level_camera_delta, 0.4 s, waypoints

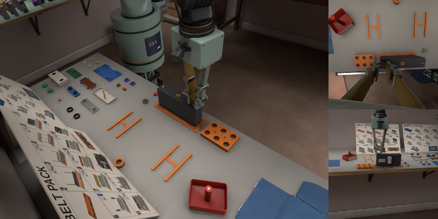R 58 484 521, 0 100 0, -58 0 81, 22. Base. Camera 606, -7 71 70, 100 9 0

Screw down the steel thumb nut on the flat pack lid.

R500500500500575500494 B500500500
